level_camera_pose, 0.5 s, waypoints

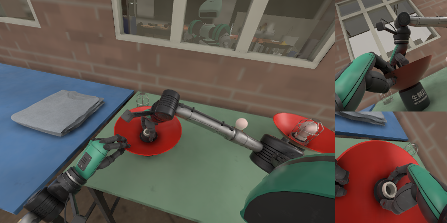R -39 390 378, 0 100 -1, -41 1 91, 49, tips 18 15 124, 24 79 125, 6 79 125, -10 42 56, -22 42 51. L -109 372 290, 60 38 70, -17 92 -35, 0, tips 15 -42 123, 24 -51 125, 6 -54 124, -10 -43 56, -22 -42 51. Base. Head -32 28. Camera 488, 5 60 80, 100 -9 0
R490597344500600499459501591049t500500500i500500500m500500500r500500500l500500500 L473593322560538570483592465000t500500500i500500500m500500500r500500500l500500500 B500500500 E500500

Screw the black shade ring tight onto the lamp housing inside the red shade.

R490598344501600499489501599035t503548481i497473494m500476492l501499501 L473593322560537570483592466000t508463479i492528483m498521486r500501501
